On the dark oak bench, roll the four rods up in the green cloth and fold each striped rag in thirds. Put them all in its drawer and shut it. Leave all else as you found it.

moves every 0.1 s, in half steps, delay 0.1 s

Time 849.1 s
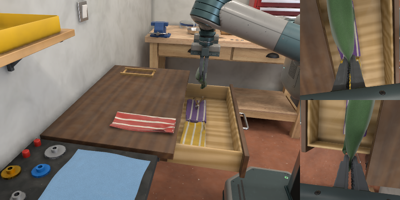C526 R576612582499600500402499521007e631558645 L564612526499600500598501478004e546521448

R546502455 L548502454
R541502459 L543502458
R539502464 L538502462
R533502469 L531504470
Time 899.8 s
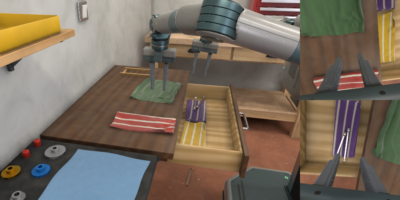C526 R566616558489599503403489521050e609556632 L509607488499600500598501479039e545524411

R517560499 L510494461
R513578501 L509494464500500500495
R512592502 L509496466
R510600502 L508496468
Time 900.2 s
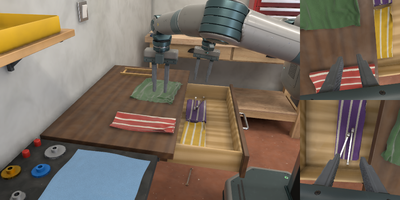C526 R568628558490599502403489521050e610563633 L510607482499600500598501479034e546524405

R510600502e511554500 L508496473e505498481
R507596501 L507496475e505496485
R507580501 L506496478
R504564500 L506498482
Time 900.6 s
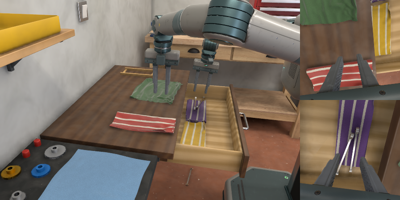C526 R569643558490599502403490521050e612570633 L511606478499600500598501479034e547523402

R504540500 L503498488
hold
hold
hold
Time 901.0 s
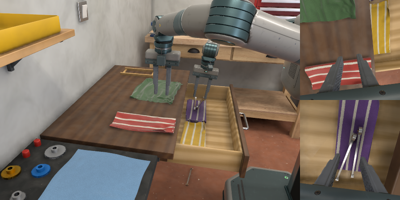C526 R570650559490599502403489521050e613575633 L511606476499600500598501479034e547523400

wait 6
R500506500
R500514500499500498500
R501526502500500496500
R501532502500500494495
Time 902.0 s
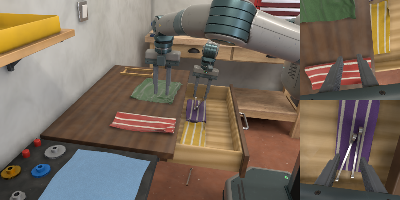C526 R570651559490600502403490521050e613576633 L511606476499600500598501479034e547523400

R499536503
R499536503498500496500
R501530502498500496500
R501522502
